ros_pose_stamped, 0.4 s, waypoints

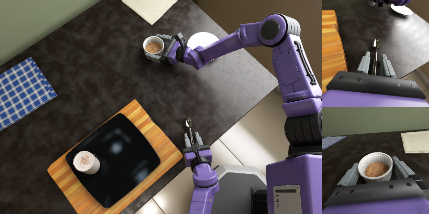R 529 -650 36, 89 -35 -29, -37 -93 0, 94. L 349 -269 18, 20 -82 -54, -97 -24 1, 32. Camera 449 -56 998, 3 -32 -95, -100 -8 0
right_pose: {position: {x: 0.5293, y: -0.6497, z: 0.0355}, orientation: {x: 0.789, y: -0.150, z: 0.585, w: 0.112}}
right_gripper: {position: 0.0940}
left_pose: {position: {x: 0.3491, y: -0.2691, z: 0.0184}, orientation: {x: 0.694, y: -0.538, z: 0.375, w: 0.297}}
left_gripper: {position: 0.0320}

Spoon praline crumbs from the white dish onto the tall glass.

right_pose: {position: {x: 0.5300, y: -0.6498, z: 0.0357}, orientation: {x: 0.789, y: -0.151, z: 0.585, w: 0.111}}
right_gripper: {position: 0.0540}
left_pose: {position: {x: 0.3493, y: -0.2693, z: 0.0182}, orientation: {x: 0.694, y: -0.538, z: 0.375, w: 0.296}}
left_gripper: {position: 0.0000}
